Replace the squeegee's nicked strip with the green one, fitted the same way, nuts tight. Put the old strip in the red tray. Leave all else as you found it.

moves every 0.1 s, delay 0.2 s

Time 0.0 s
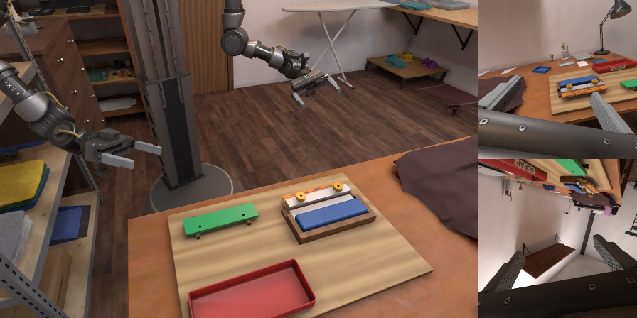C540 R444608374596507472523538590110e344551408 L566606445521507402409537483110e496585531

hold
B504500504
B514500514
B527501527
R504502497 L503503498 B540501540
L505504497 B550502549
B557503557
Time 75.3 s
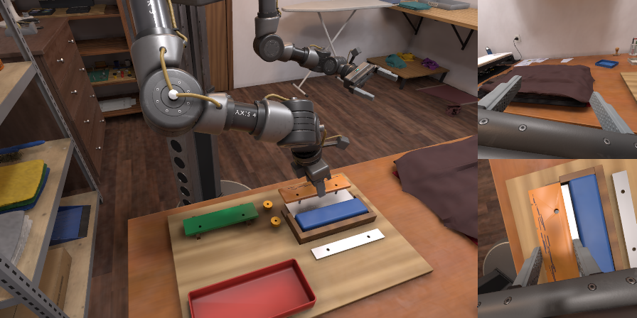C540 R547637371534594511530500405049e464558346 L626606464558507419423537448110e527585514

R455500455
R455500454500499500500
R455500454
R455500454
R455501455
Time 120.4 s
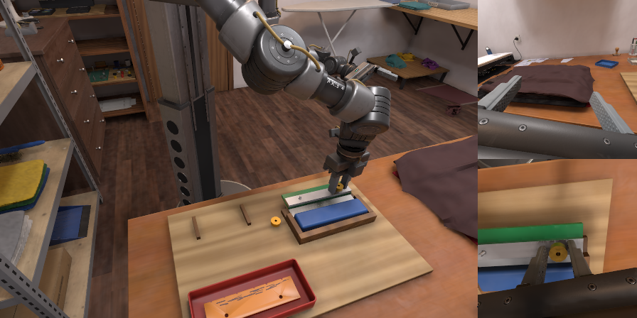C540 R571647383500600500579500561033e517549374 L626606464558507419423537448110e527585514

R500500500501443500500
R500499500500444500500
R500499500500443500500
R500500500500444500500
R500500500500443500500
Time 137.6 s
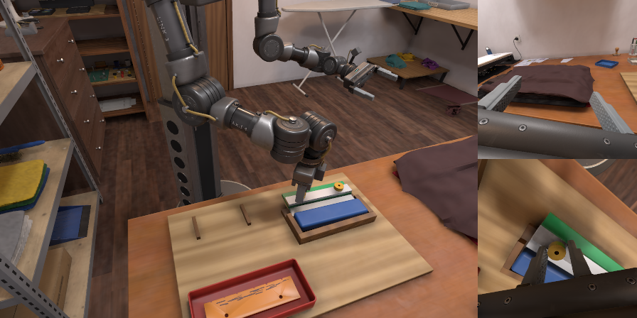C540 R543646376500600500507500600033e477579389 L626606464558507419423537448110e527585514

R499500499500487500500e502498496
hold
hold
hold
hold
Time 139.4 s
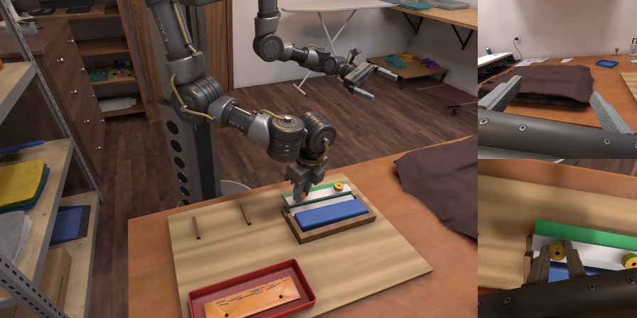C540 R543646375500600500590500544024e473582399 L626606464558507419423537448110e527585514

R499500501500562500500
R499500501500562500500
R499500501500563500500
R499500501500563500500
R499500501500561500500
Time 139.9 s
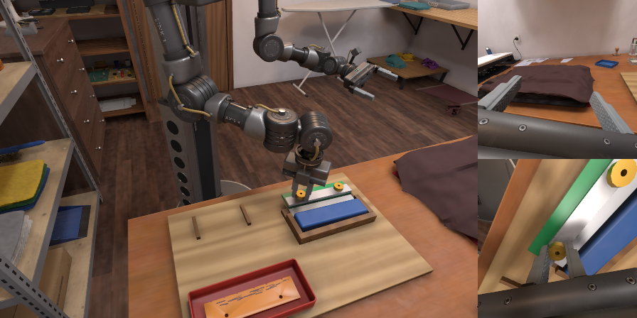C540 R542646375500600500578500438024e471583403 L626606464558507419423537448110e527585514

R499500501500562500500
R499500501500563500500
R499500501500562500500
R500500501500562500500e511498504
R500500501500562500500
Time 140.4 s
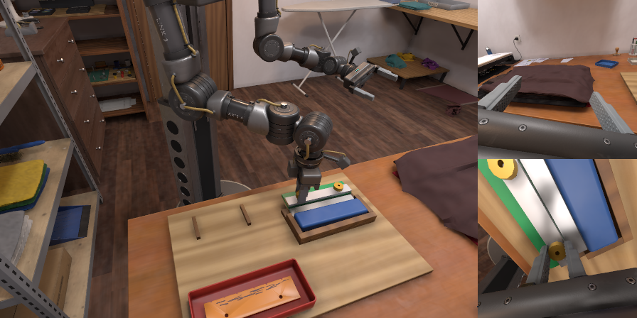C540 R542646375500600500478500402024e471583405 L626606464558507419423537448110e527585514

R500500502500562500500
R500500501500562500500
R501500501500562500500
R501500501500561500500
R501500501500557500510
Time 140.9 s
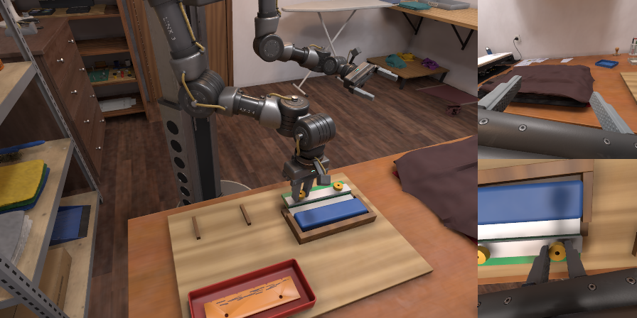C540 R542646375500600500402500478024e479581407 L626606464558507419423537448110e527585514

R501500501500537500509
R501500501500514500500
hold
R499500499500496500500
R500500499500475500500
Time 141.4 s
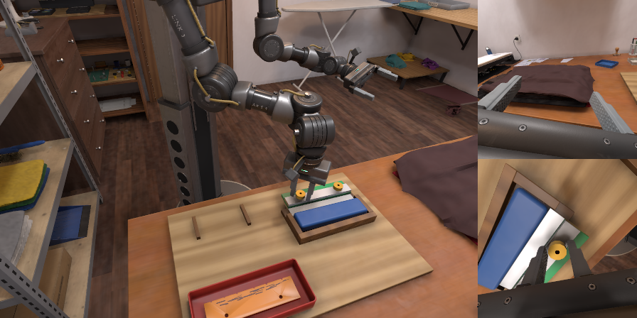C540 R543646376500600500410500543033e485580410 L626606464558507419423537448110e527585514

R500500499500453500500
R499500500500441500500
R499500500500439500500
R499500500501438500500
R500499500501440499500
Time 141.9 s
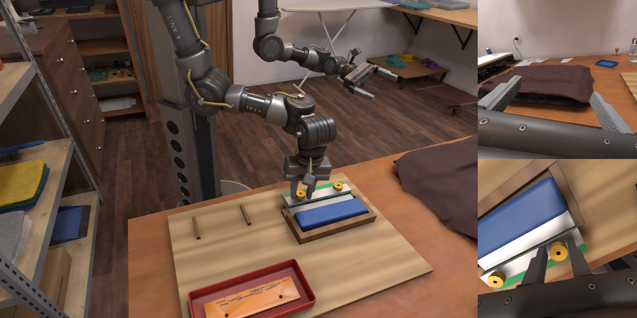C540 R542646376499600500403499475033e477582407 L626606464558507419423537448110e527585514

R500500500501439499500
R500500500500439500500
R500500500500440500500
R500500500500439500500
R500500500501439499500
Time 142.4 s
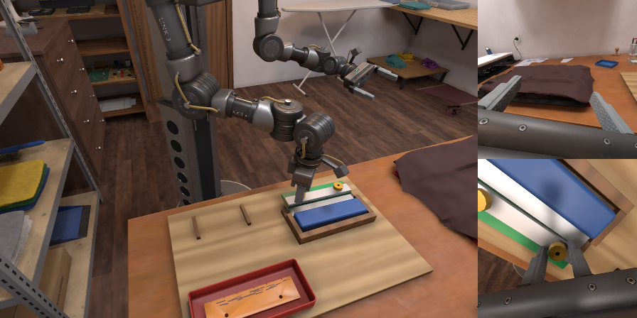C540 R542646375499600500480500402033e472583405 L626606464558507419423537448110e527585514

R500500500501438499500
R500500500500439500500
R500500500500438500500
R500500500500438500500
R500500500501439500500
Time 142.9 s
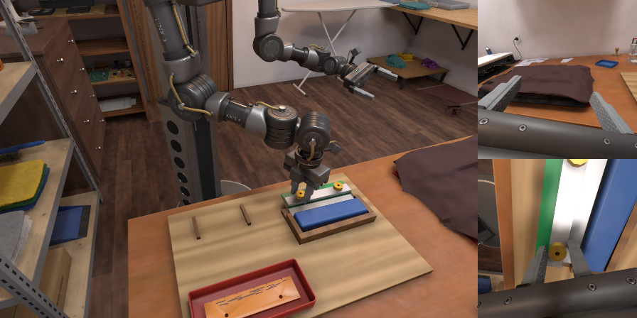C540 R542646375500600500586500449033e471583403 L626606464558507419423537448110e527585514

R500500499501440500500
R501499500500440500500
R500500500500438500500e505497490
R500500500501438500500
R500500500501439500500
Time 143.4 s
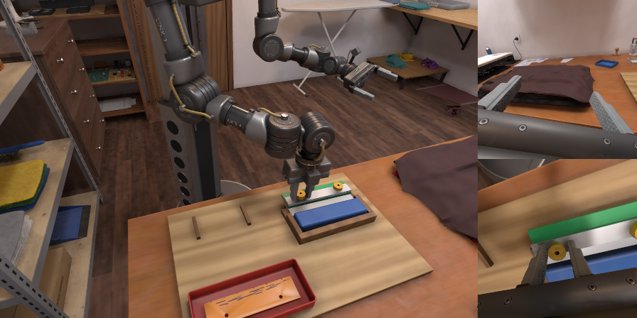C540 R543646375500600499583501556033e474582398 L626606464558507419423537448110e527585514

R500500500500439500500
R500500500500439500500
R500500500501444500481e508492476
R499500500501465500500
R499500500501487500500
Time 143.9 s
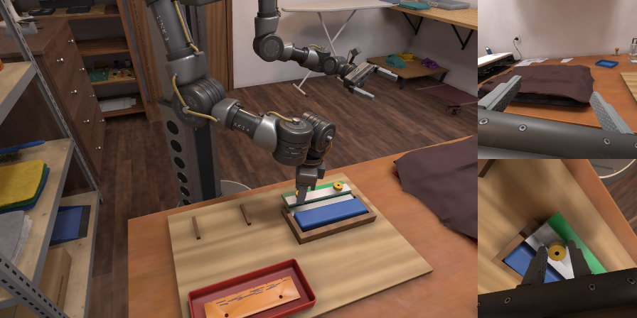C540 R542646375500600499497501600033e478578386 L626606464558507419423537448110e527585514

hold
hold
hold
R501500500500525500500
R501500500500550500500
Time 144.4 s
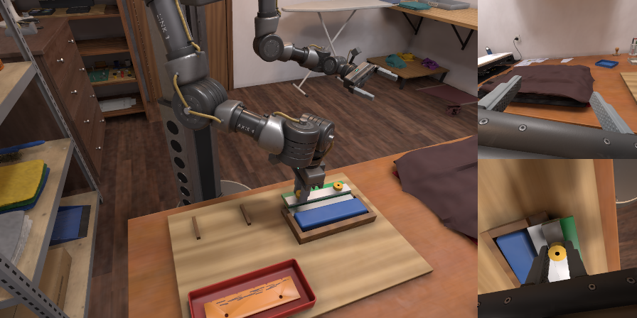C540 R542646375500600500476500597026e478578385 L626606464558507419423537448110e527585514

R500500501500561500500
R500500501500562500500
R500500501500562500500
R500500501500562500500
R500500501500562500500
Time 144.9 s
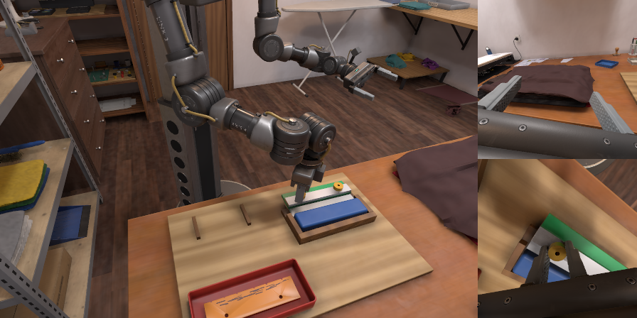C540 R542646375500600500562500579026e475581396 L626606464558507419423537448110e527585514

R500500501500562500500
R500500501500562500500
R500500501500563500500
R500500501500563500500
R500500501500562500500
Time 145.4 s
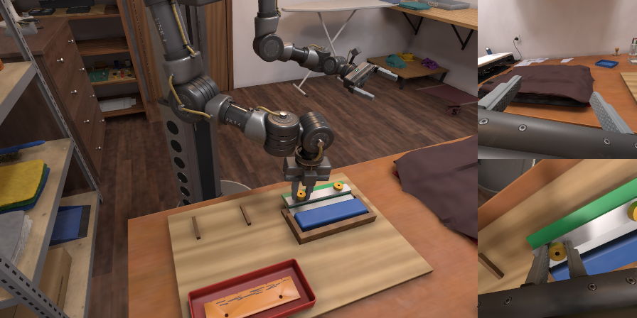C540 R542646375500600500595500468026e471583402 L626606464558507419423537448110e527585514

R500500501500561500500
R500500501500562500500
R500500501500562500500
R500500501500562500500
R500500501500562500500
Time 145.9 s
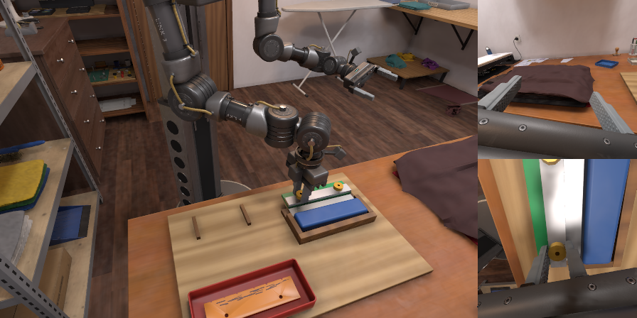C540 R542646375500600500523500403026e471583405 L626606464558507419423537448110e527585514

R500500500500562500500
R500500500500562500500e513497504
R500500500500562500500
R501500501500561500500
R501500501500562500500
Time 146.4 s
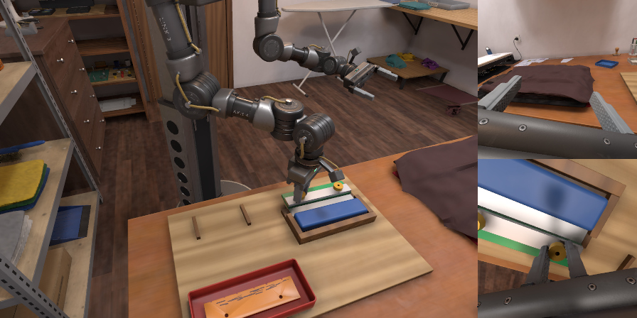C540 R542646375500600500422500438026e476582407 L626606464558507419423537448110e527585514

R501500501500562500500
R500500500500558500510
R500500500500536500507
R500499501500513500500
R500499500500502500500
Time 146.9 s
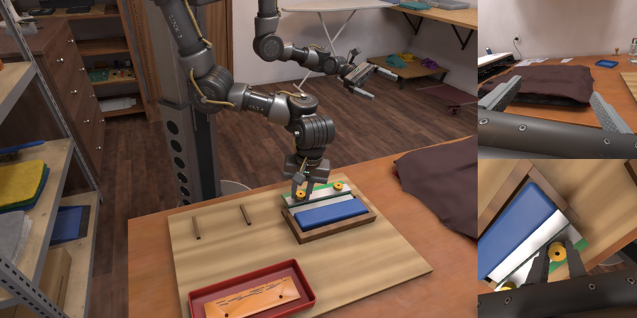C540 R542646375500600500409500541035e484580410 L626606464558507419423537448110e527585514

R500500499500496500500
R500500499500475500500
R500500500500452500500
R500500500500440500500
R499500500501439500500
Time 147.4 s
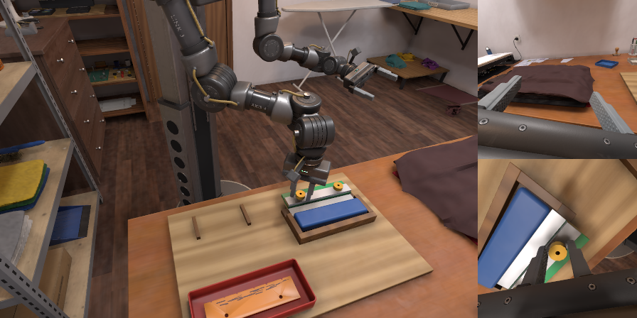C540 R543646375500600500400500509033e481581408 L626606464558507419423537448110e527585514

R499500500501438500500
R500500500500438499500
R500500501500440499500
R500500500500439500500
R500500500501439500500
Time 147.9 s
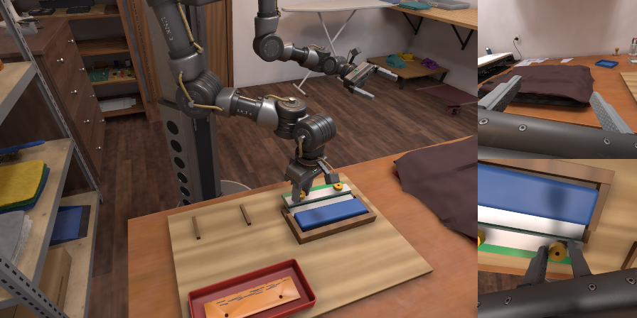C540 R542646375500600500440500420033e473583406 L626606464558507419423537448110e527585514

R500500500501439500500
R500500500500439500500
R500500500500439499500
R500500500501439499500
R500500500501439500500
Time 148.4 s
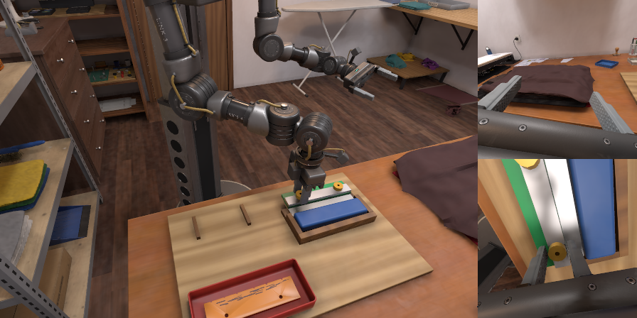C540 R542646375499600500546500411033e471583404 L626606464558507419423537448110e527585514

R500500500500440500500
R500500500500439500500
R500499500500439500500
R500499500500438500500
R500500500501439500500
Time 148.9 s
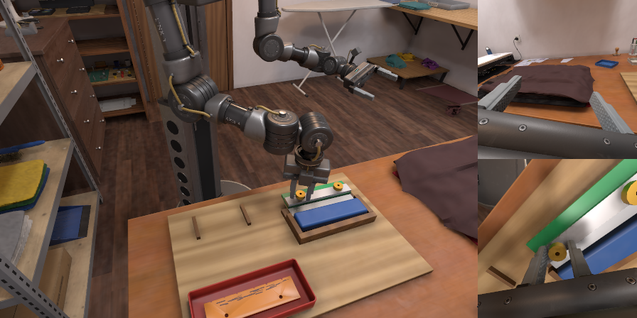C540 R542646375500600500599500514033e472582400 L626606464558507419423537448110e527585514

R501500500501440500500e508496487
R500500500501439500500
R500500500500439500500
R500500500500439500500
R500500500501444500481e508491474
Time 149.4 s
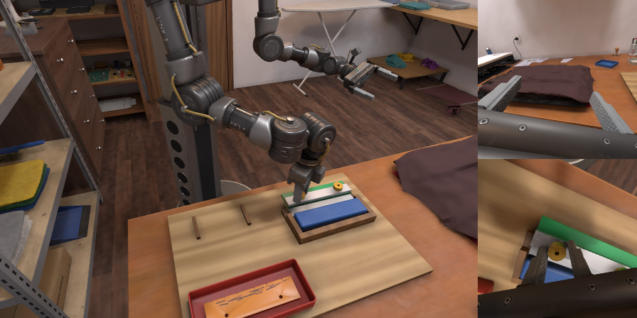C540 R542646375500600500541500591033e476580391 L626606464558507419423537448110e527585514

R500500500501464500500
R500500500501487500500
hold
hold
hold
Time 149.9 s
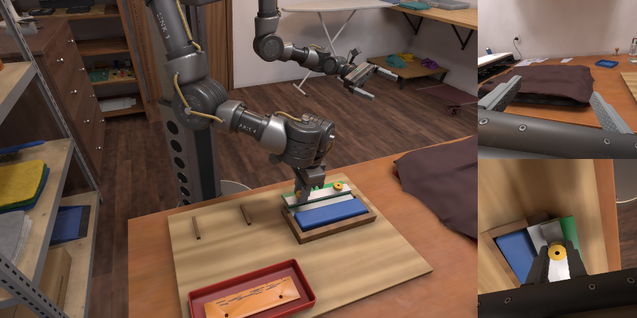C540 R543646375500600500476500597026e478577383 L626606464558507419423537448110e527585514

R500500500500525500500
R500500500500550500500e495509526
R500500501500561500500
R500500501500562500500
R500500500500562500500
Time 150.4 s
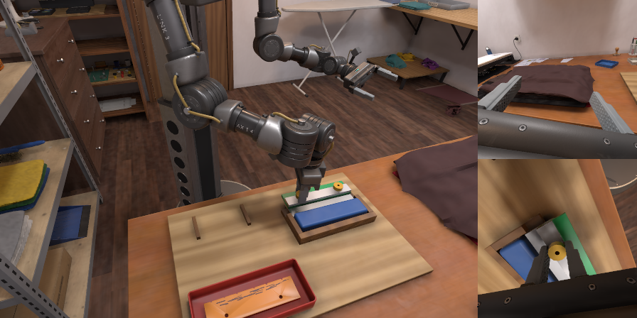C540 R543646375500600500532500595025e477580391 L626606464558507419423537448110e527585514

R499500500500562500500
R499500500500563500500
R499500500500563500500
R499500500500563500500
R499500501500563500500
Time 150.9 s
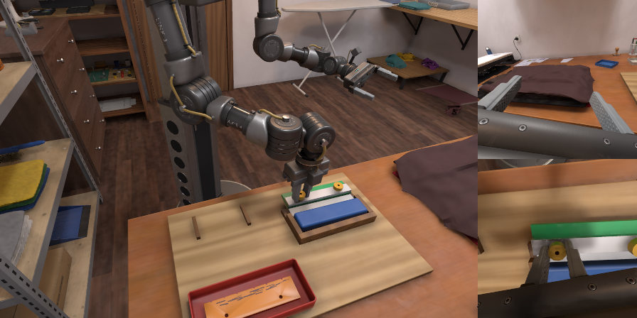C540 R542646375500600500597500524025e472582400 L626606464558507419423537448110e527585514

R500500501500562500500
R500500501500563500500
R500500501500563500500
R500500501500562500500
R500500501500562500500
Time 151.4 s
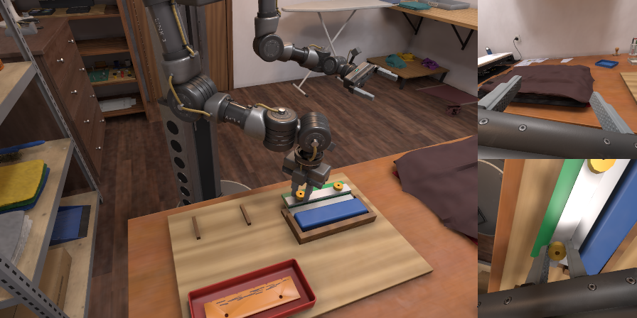C540 R542646375500600500563500422025e470583404 L626606464558507419423537448110e527585514

R500500500500563500500
R500500500500562500500
R500500500500562500500
R500500501500562500500
R500500501500562500500e515497505
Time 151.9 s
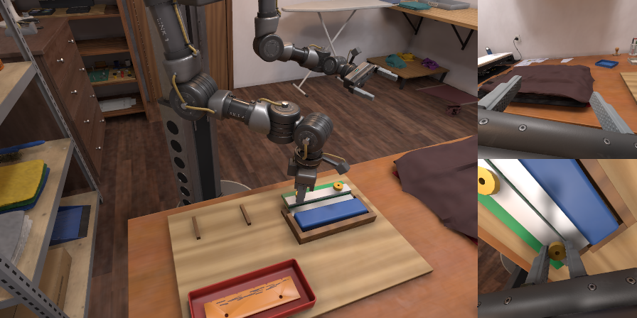C540 R542646375500600500447500415025e472583406 L626606464558507419423537448110e527585514

R500500501500561500500
R501500501500561500500
R501500500500561500500
R501500500500557500510
R501500500500536500507
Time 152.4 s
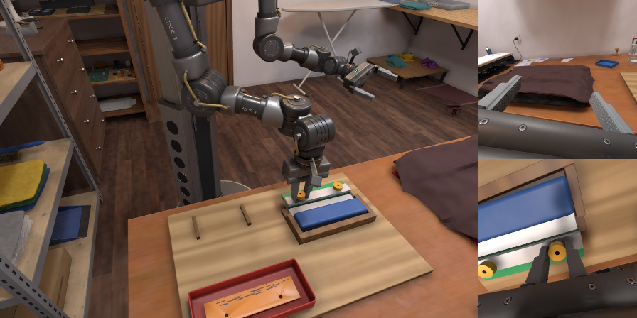C540 R542646375500600500400500500025e481581409 L626606464558507419423537448110e527585514

R501500501501514500500
hold
R499500499500496500500
R499500499500475500500
R500500500500453500500
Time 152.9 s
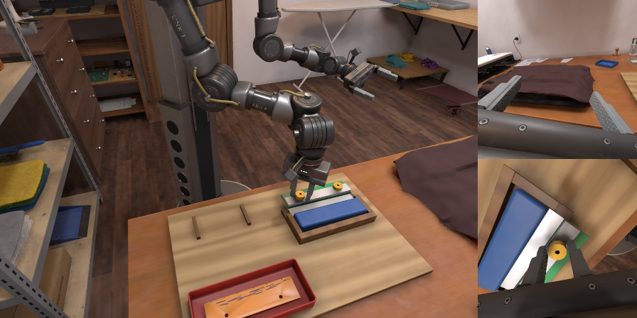C540 R542646376500600501409500541032e484580410 L626606464558507419423537448110e527585514

R500500500500441500500
R499500500500439499500
R499500500500440499500
R500499499500440500500
R500500500500440500500
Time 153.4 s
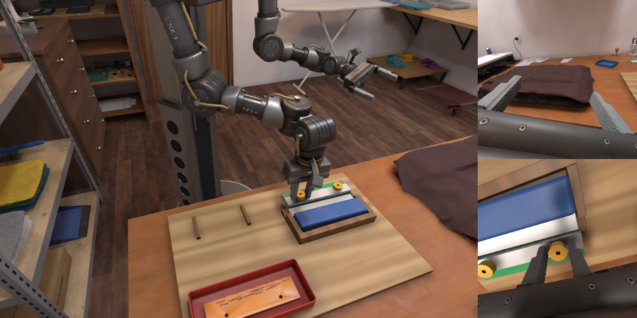C540 R542647375500600500410500455032e475582407 L626606464558507419423537448110e527585514

R500500500501439500500
R500500500501440500500
R500500500500440499500
R500500500500440499500
R500500500501440500500
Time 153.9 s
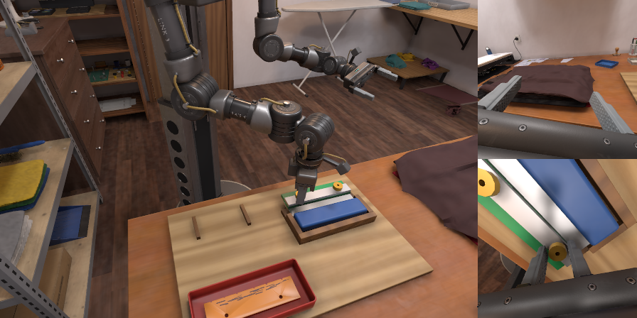C540 R542646375499600500500500400032e471583405 L626606464558507419423537448110e527585514

R500499500501440500500
R500500500500440500500
R500500500500440500500
R500500500500440500500
R500500500501440500500
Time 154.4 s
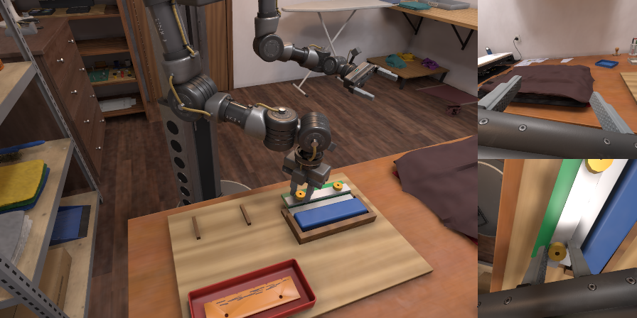C540 R542646375500600500589500455032e471583402 L626606464558507419423537448110e527585514

R500500500501439500500
R500500500501439500500
R500500500500440499500
R500500500500441499500e507495485
R500500500501439500500
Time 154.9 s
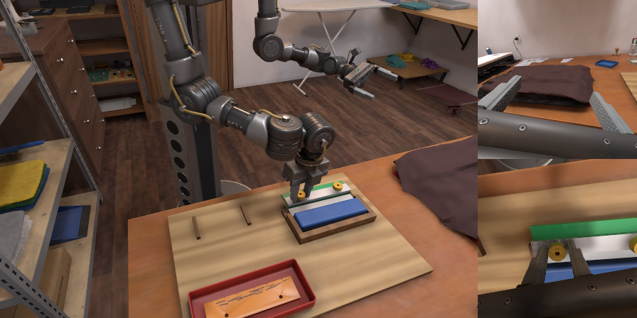C540 R542646375500600500580500560032e474581395 L626606464558507419423537448110e527585514

R501500500501439500500
R500500500500444500481e508490475
R499500500500465501500
hold
hold
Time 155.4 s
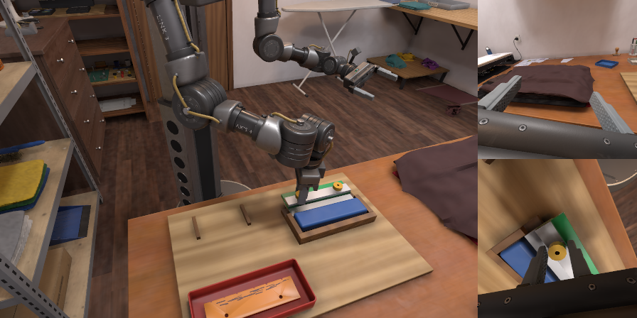C540 R542647375500600500485500599032e478578385 L626606464558507419423537448110e527585514

R500500501500500500500
hold
hold
hold
hold
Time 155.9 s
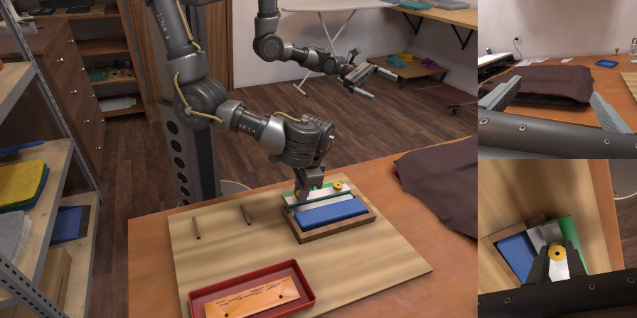C540 R542646375499600500483500599025e478577384 L626606464558507419423537448110e527585514

hold
R501500500500524499500
R501500500500548499500
R500500500500559500500
R500500500500560500500
R500500500500561500500
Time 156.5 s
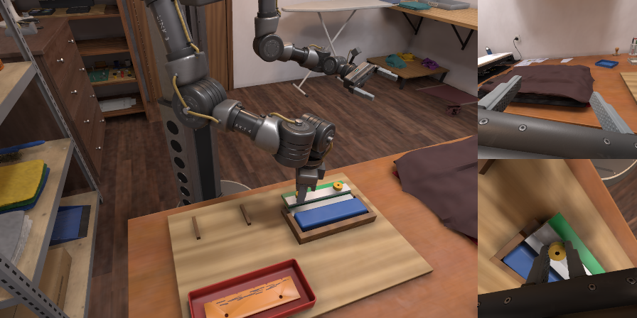C540 R542646375500600500546500589024e477580391 L626606464558507419423537448110e527585514

R500500500500560500500
R500500501500560500500
R500500501500560500500
R500500501500560500500
R500500501500560500500
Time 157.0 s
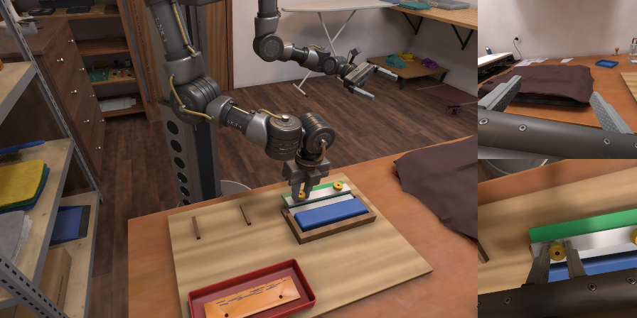C540 R542647375500600500599500511024e473582399 L626606464558507419423537448110e527585514

R500500501500560500500
R500500501500560500500
R500500501500561500500
R500500501500560500500
R500500500500560500500
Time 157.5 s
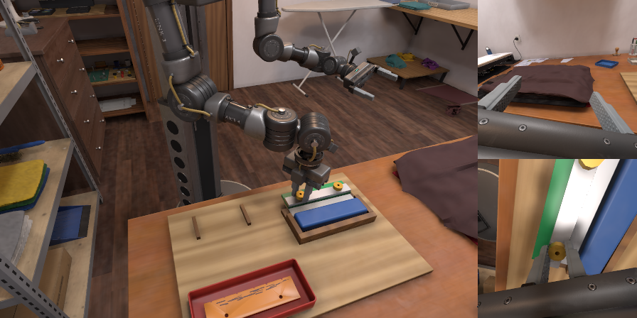C540 R542647375500600500547500412024e471583404 L626606464558507419423537448110e527585514

R500500500500561500500
R500500500500560500500
R500500501500560500500
R500500501500560500500e512498504
R500500501500560500500
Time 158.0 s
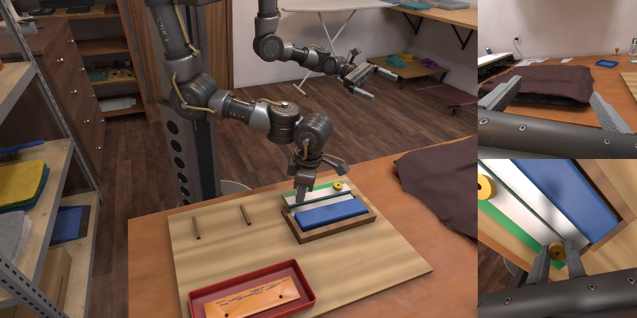C540 R542647375500600500444500417024e472583406 L626606464558507419423537448110e527585514

R500500501500559500500
R501500500500559500500
R501500500500560500500
R499500500500556500500
R499500500500537500500
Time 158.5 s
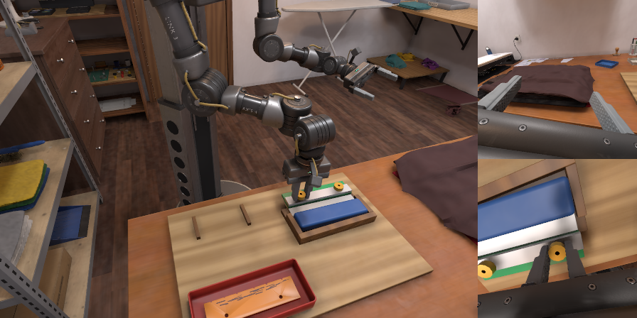C540 R543647375500600500400500499024e480581408 L626606464558507419423537448110e527585514

R499500500500515500500
hold
hold
R499500499500501500510
hold
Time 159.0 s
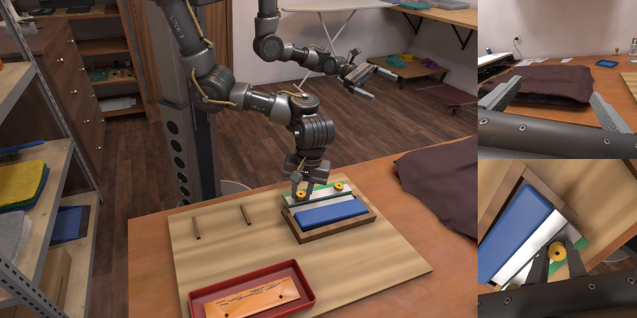C540 R543647376500600500405500530026e483580410 L626606464558507419423537448110e527585514

hold
hold
hold
hold
hold
hold
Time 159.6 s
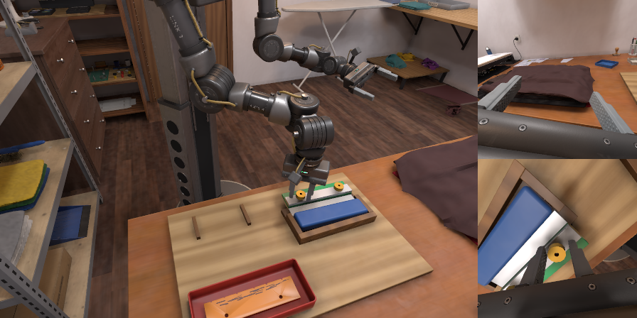C540 R542647375500600500405500531036e483580410 L626606464558507419423537448110e527585514

hold
R500486500500495500500
R498471500500490500524
R491461502499485497500e464504453
R482459506498482494500e451504456
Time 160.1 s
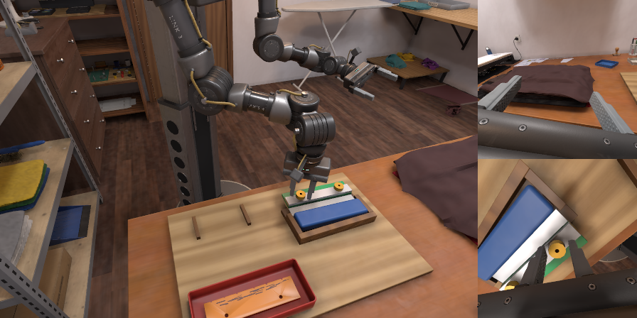C540 R542641375500600499403501525036e480581402 L626606464558507419423537448110e527585514

R472461511496481492500
R468463514494481490500
R467465515493481490500
R468466514493481490500
R470470512493483491500
